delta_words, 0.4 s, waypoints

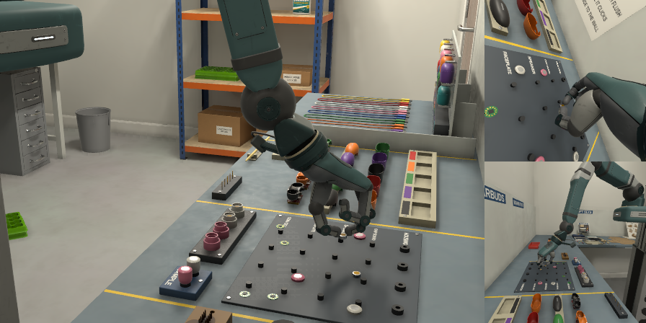R 155 383 783, 6 98 -20, 97 -1 25, 1, tips 18 34 107, 19 56 108, 6 44 64. Camera 1227, 0 32 95, 100 -1 0

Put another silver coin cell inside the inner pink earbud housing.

R left 88 away 34 ccw 4 close 1t501506497i501494497m500501499
